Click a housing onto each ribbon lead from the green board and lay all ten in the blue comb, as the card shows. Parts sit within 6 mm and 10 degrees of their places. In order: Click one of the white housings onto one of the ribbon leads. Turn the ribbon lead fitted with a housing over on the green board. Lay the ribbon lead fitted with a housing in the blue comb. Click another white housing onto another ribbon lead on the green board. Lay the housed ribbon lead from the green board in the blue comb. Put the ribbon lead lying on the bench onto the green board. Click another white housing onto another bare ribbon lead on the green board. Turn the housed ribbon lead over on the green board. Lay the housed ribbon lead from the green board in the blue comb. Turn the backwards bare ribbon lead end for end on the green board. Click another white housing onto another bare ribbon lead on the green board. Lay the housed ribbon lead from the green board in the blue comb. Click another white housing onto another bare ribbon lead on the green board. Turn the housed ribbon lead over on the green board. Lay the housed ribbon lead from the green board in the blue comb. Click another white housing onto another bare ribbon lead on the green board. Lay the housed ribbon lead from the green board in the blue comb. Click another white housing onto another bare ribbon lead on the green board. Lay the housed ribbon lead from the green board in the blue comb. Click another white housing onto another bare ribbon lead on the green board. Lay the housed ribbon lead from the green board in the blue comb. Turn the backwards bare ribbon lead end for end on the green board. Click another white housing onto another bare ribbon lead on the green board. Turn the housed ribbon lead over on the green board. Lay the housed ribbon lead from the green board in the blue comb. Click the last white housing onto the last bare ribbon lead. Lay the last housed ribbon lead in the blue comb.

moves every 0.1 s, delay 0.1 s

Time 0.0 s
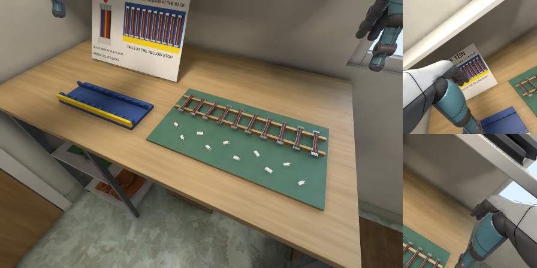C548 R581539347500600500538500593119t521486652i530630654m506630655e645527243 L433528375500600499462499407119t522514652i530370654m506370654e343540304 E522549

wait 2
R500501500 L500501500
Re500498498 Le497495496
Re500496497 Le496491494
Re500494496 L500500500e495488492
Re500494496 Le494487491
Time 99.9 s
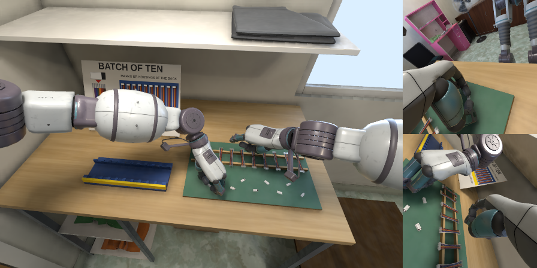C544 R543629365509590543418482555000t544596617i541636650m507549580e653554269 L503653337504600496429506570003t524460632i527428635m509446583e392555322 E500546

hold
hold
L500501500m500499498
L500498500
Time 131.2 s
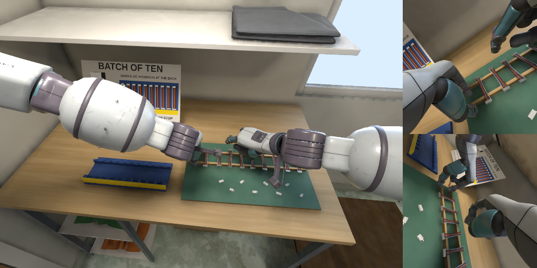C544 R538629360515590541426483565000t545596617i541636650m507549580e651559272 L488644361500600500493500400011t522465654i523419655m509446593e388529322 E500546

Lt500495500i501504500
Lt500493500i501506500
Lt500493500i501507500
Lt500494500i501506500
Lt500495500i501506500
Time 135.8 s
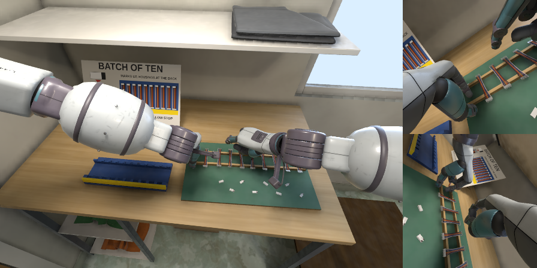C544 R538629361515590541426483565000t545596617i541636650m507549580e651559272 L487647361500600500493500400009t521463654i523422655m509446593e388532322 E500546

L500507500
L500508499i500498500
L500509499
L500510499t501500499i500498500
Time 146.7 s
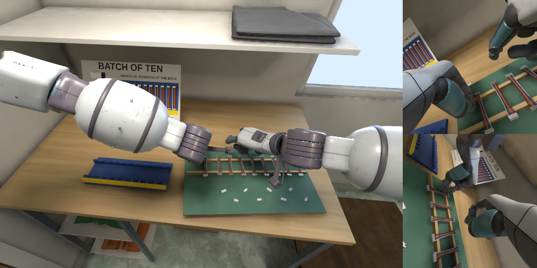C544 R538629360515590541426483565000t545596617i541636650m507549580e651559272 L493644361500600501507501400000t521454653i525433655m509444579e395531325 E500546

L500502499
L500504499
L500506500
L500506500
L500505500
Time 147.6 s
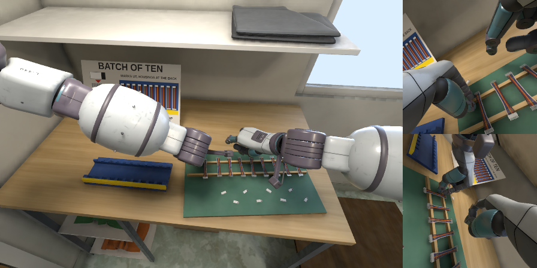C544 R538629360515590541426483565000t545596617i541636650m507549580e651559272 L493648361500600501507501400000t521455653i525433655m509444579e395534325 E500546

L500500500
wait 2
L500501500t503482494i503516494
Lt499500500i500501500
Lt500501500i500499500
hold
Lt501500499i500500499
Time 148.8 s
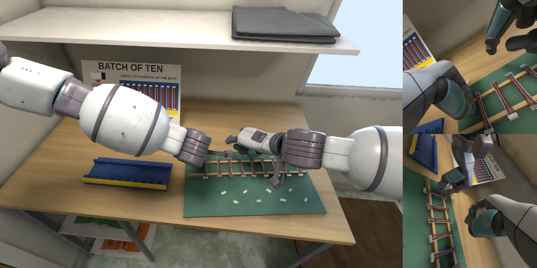C544 R538629360515590541426483565000t545596617i541636650m507549580e651559272 L493648361500600501506501400003t520459653i524428654m509444580e395534325 E500546

Lt501507501i498490500m500504507
Li499495500m500501507
Lt501504501i500501501m500500506
L500501499i500503501m500498504
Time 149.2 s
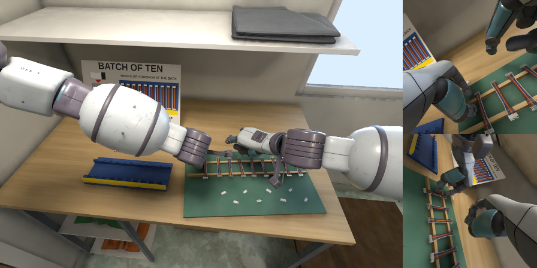C544 R538629360515590541426483565000t545596617i541636650m507549580e651559272 L492648361500600500506500400010t521463653i523419655m509446590e395534325 E500546

Lm500500503
Lt500499500
Lt500493499i501508498
Lt501485497i503516496m500500497
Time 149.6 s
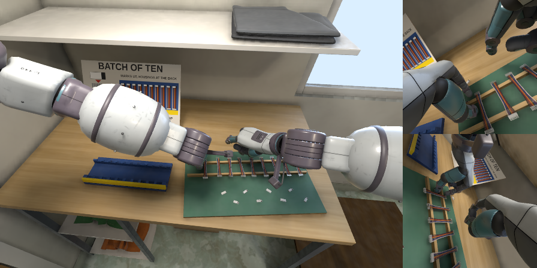C544 R538629360515590541426483565000t545596617i541636650m507549580e651559272 L492648361500600501506501400010t522464653i523421655m509446593e395534325 E500546

Lt501484496i503518495m500501496
Lt499501501i499495501m500500501
Lt499507502i498490502
Lt499508502i498489502
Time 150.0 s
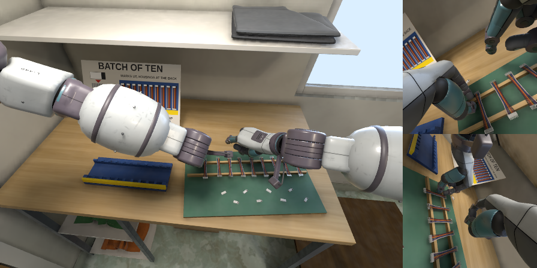C544 R538629360515590541426483565000t545596617i541636650m507549580e651559272 L493648361500600501506501400002t522458653i524425654m509446592e395534325 E500546

Lt499507501i499496501
L500500500t499506501
L500497499t499506501i500501500
L500492499i500502500
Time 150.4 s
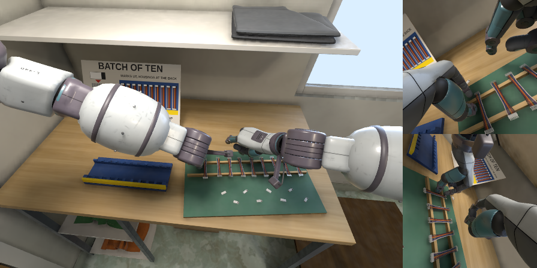C544 R538629360515590541426483565000t545596617i541636650m507549580e651559272 L492647360500600500506500400010t521464654i523421655m509446593e395534325 E500546

L500485500t501500500i500501500
L500479501t501497500e497485498
L500475500t501497499e496481497
L501474499e497481497
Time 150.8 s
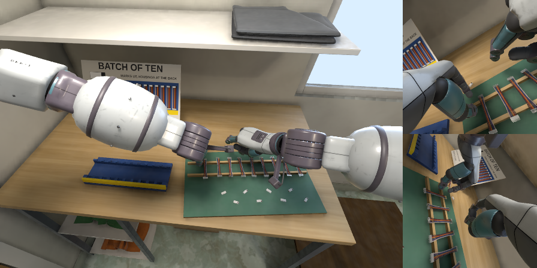C544 R538629361515590541426483565000t545596617i541636650m507549580e651559272 L492640361500600501506501400008t521463654i523422655m509446593e394529324 E500546

L500476500e497483497
L500484500t500499500
hold
hold
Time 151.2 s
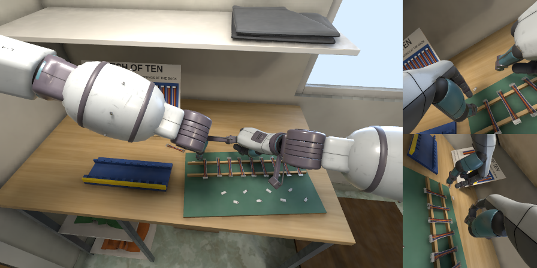C544 R538629361515590541426483565000t545596617i541636650m507549580e651559272 L493633361500600501506501400007t522462653i523422655m509446593e393524323 E500546

hold
L500500500
Lt500502500i500497500
Lt499513502i498485502
Lt499531503i498467502
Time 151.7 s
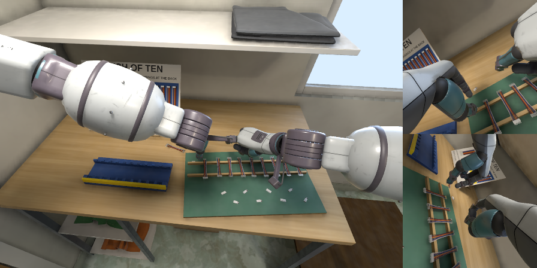C544 R538629361515590541426483565000t545596617i541636650m507549580e651559272 L493633361500600500506501400013t521465654i523417656m509446593e393524323 E500546

Lt500540501i498458499
Lt501538497i500467496
Lt501524496i501480496
Lt500512497
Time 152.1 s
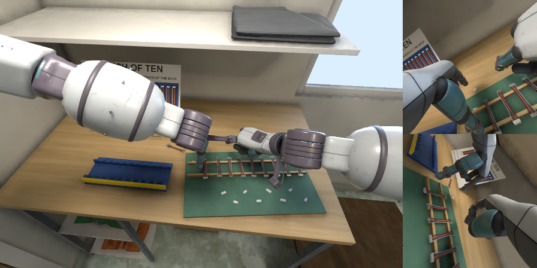C544 R538629361515590541426483565000t545596617i541636650m507549580e651559272 L493633361500600500506500400080t522509653i521373654m509446593e393524323 E500546

hold
hold
L499501504492504500500t500497501i499504501
L499503508485510500500t500493501i499507501
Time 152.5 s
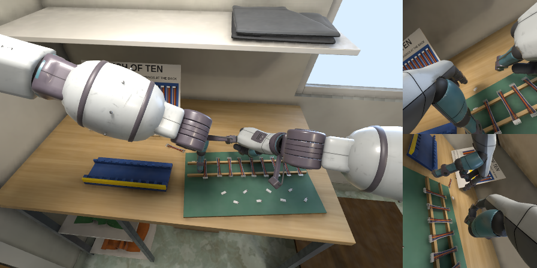C544 R538629361515590541426483565000t545596617i541636650m507549580e651559272 L492633361500600497505497400083t521513652i522373654m509446593e392523323 E500546

L498506515483519501500t500490501i499509501
L499510518484528501500t500490500i500508499e498490498
L499512520488533501500t500490500i500505498e504494501
L500512520492535501500t499490500e507498503
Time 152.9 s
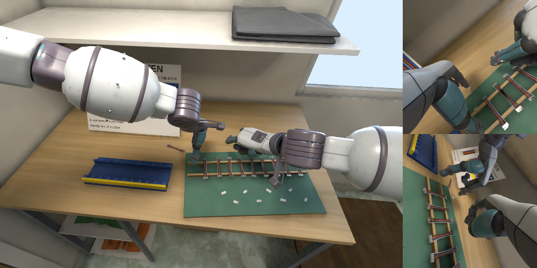C544 R538629361515590541426483565000t545596617i541636650m507549580e651559272 L492637366492597477471476407063t522500653i521388655m509446593e392520323 E500546

L500514518496535500500t500489500i500504499e505506503
L499514517500535499500t500490499i500507500e501511502
L498515514503535496500t501490493i500509496e493518499
L498516512505534493500t502489485i501510490e488525497
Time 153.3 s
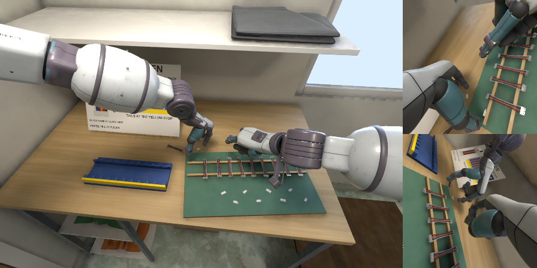C544 R538629360515590541426483565000t545596617i541636650m507549580e651559272 L491642373482597482430475433046t522487651i521396654m509446593e393524324 E500546

L497514511507531490500t502490482i502510485e481529493
L497515508507528488500i503509485e475545489
L497513506507524486500t500494494i502509491e467557482
L496512503506518483500t500492498i501509496
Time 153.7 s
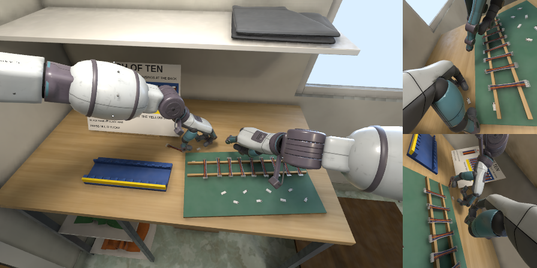C544 R538629360515590541426483565000t545596617i541636650m507549580e651559272 L491648377493600497407492465028t524476634i525409636m509446593e384540319 E500546

L495508502505511485500t500490499i501510499
L497503501503505491500i501505500
L500500500i501505500
Li500501500
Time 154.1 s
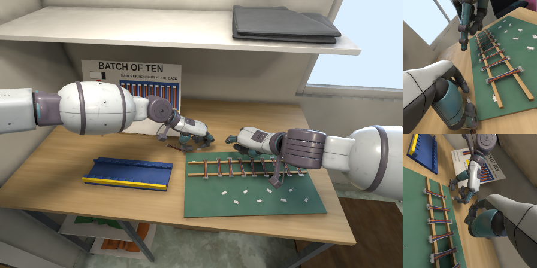C544 R538628360515590541426483565000t545596617i541636650m507549580e651559272 L490650378506600502403507475014t524466633i526418635m509446593e377552314 E500546

Lt501501499i501505498m500500499
Lt500503500i500501500m499500500
Lt500499501i500501501
L499500500t500496501m500500501
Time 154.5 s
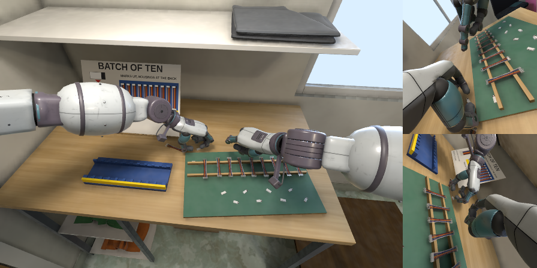C544 R538629360515590541426483565000t545596617i541636650m507549580e651559272 L490650378507600502404507475014t524467633i526421635m508446593e377552314 E500546

L499500500
Lt501495498i501506498m500500499
Lt500500499i500500499m500499500
Lt499500500i500499500
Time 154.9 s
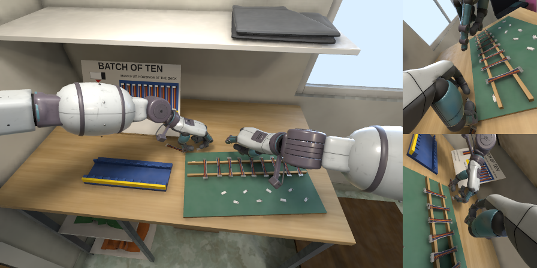C544 R538629360515590541426483565000t545596617i541636650m507549580e651559272 L490650378506600502404507475007t525462632i527424634m508446592e376552314 E500546

L500501501500499500500t499501501m500500501
L503504506500495499500
L507507511500491499500
L506509510500493500500
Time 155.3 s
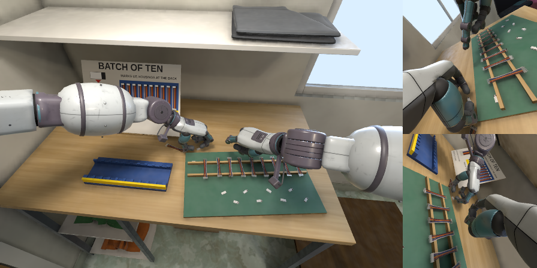C544 R538629360515590541426483565000t545596617i541636650m507549580e651559272 L491652380507600502405507468009t524463633i526421635m508446593e378552315 E500546

L504509506
L501509502
L500507500
L499504500
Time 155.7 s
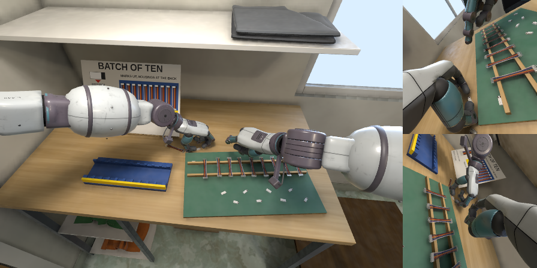C544 R538629360515590541426483565000t545596617i541636650m507549580e651559272 L492655382507600502406507466009t524463633i526421635m508446593e380554316 E500546

hold
Lt501500500
Lt501501501
hold
L500503500e501498501
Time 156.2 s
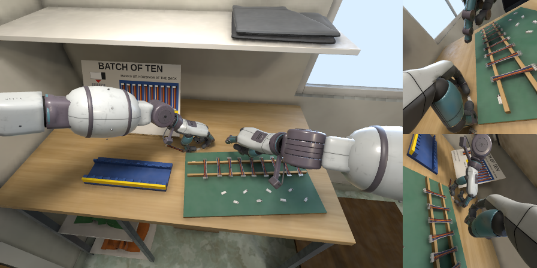C544 R538629360515590541426483565000t545596617i541636650m507549580e651559272 L492655382507600502406507466009t524463633i526421635m508446593e380554316 E500546

hold
L500504499
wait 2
Lt500500501i500501500
Lt500496501i500505500
hold
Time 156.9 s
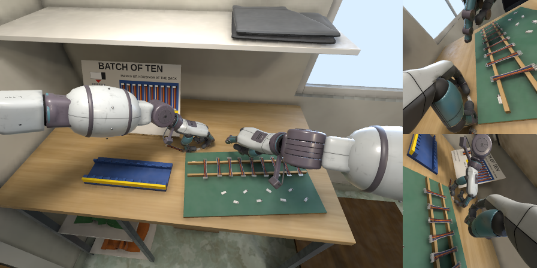C544 R538629360515590541426483565000t545596617i541636650m507549580e651559272 L492655382506600502406507466008t524462632i526421635m508446593e380553316 E500546

L501504500i500505500
Lt500498501i500505500
Lt500502500i500501500
Lt501499499i501502498m500500497
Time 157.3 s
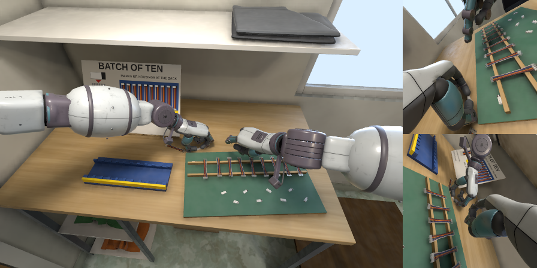C544 R538628361515590541426483565000t545596617i541636650m507549580e651559273 L492655382507600502406507466003t524459633i527427636m508446593e380553316 E500546

Lm500501496
Lt501497500i501503499m500501496
Li500503500m500500496
hold
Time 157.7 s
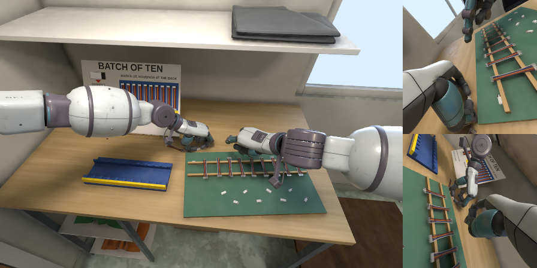C544 R538628360515590541426483565000t545596617i541636650m507549580e651559272 L492655382507600502406507466003t524460632i527427635m508447589e380553316 E500546

hold
Lm500499498
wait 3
L500502499
L500499499
L500495500
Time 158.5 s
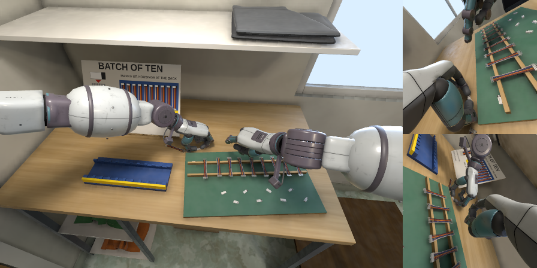C544 R538629360515590541426483565000t545596617i541636650m507549580e651559272 L492655382507600502406507466003t524460633i527427635m508445585e380553316 E500546

L499490499t501496499i501503499
L499485497t500495498i500504498
L500484492m500500498
L501483479500502500500t501494498i501506498e491484496
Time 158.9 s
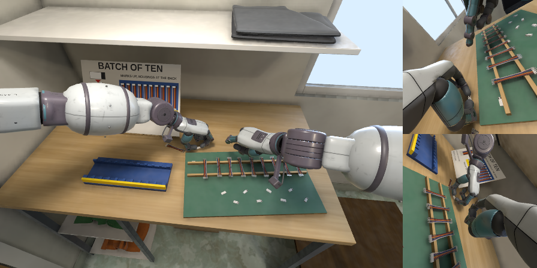C544 R538628360515590541426483565000t545596617i541636650m507549580e651559272 L492651381507600502406507466003t524459633i527427635m508445585e378550315 E500546

L501483466500505500500m500500497e487483493
L501485456500507500500e484485490
L501490452500509500500t500493497i501507496m500500497e483490489
L501495450499509500500e485494490
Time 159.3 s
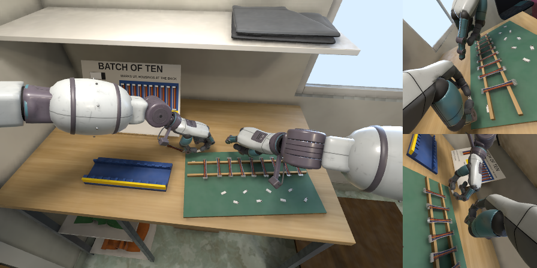C544 R538629361515590541426483565000t545596617i541636650m507549580e651559272 L492645367507600503404507473003t525459633i527427636m508445582e372544312 E500546

L501498450499509500500m500499497e488498491
L501501450499509500500e489499491
L501505450499510500500e492501493
L501511452499509500500
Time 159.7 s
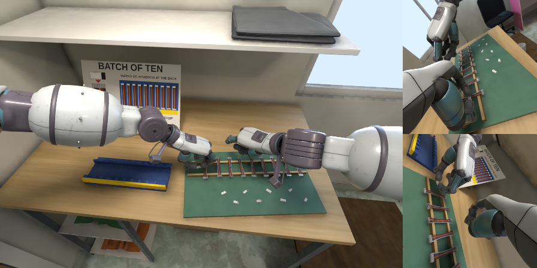C544 R538629361515590541426483565000t545596617i541636650m507549580e651559272 L493644346507600502401507485003t524459633i527427636m509444579e367542308 E500546

L501515458499507500500
L501516472
L501516485
L501512495
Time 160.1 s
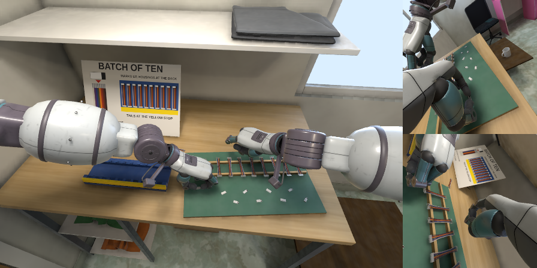C544 R538629361515590541426483565000t545596617i541636650m507549580e651559272 L493649332507600501400507493003t524459633i527427636m509444579e366546307 E500546

L500508498
L500504500
L500503500
hold
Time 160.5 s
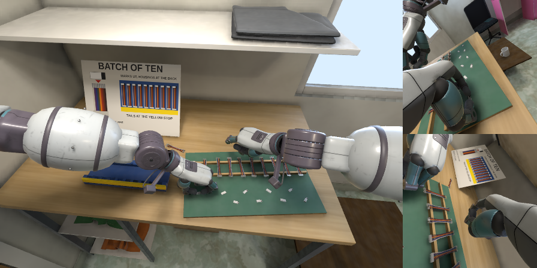C544 R538629361515590541426483565000t545596617i541636650m507549580e651559272 L493652331507600500400507493003t524459633i527427636m509444579e366548307 E500546

hold
hold
hold
hold
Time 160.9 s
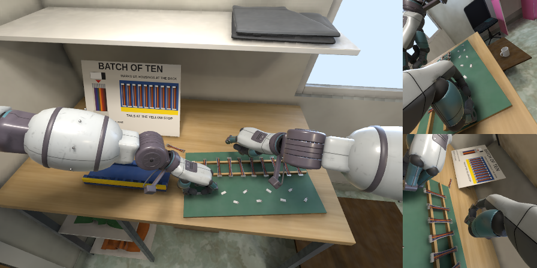C544 R538629361515590541426483565000t545596617i541636650m507549580e651559272 L493653331507600500400507493003t524459633i527427636m509444579e366548307 E500546

L501500500
hold
hold
hold
Lt500496498i500504498
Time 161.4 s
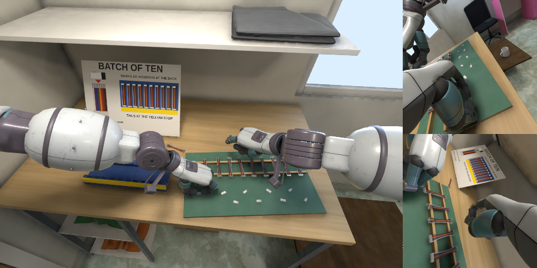C544 R538629361515590541426483565000t545596617i541636650m507549580e651559272 L494653331507600500400507493003t524459633i527427636m509444579e366548307 E500546

Lt501500500i500501500
Lt500501500i500499500
hold
Lt500502500i500498500
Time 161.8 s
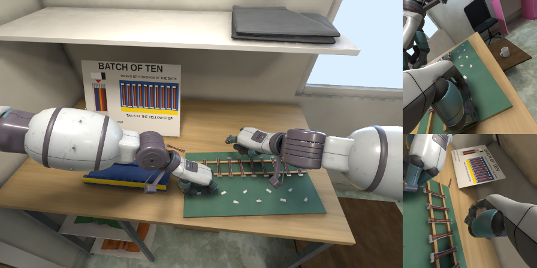C544 R538629361515590541426483565000t545596617i541636650m507549580e651559272 L494653331507600500400507493004t524460633i527427636m509444579e366548307 E500546

Lt500504500i500495500m500501506
Li499494500m500502509
Lt499501500m500502509
Lm500500507
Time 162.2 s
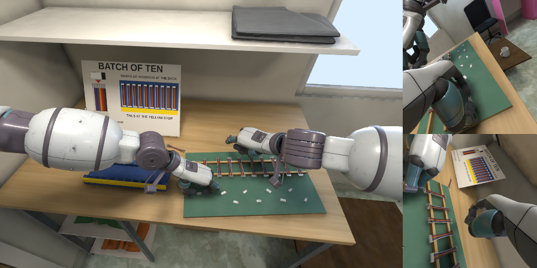C544 R538629361515590541426483565000t545596617i541636650m507549580e651559272 L494653331507600500400507493009t524463633i526421636m509446587e366548307 E500546

Lm500500505
hold
Lm500500502
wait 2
L500499501
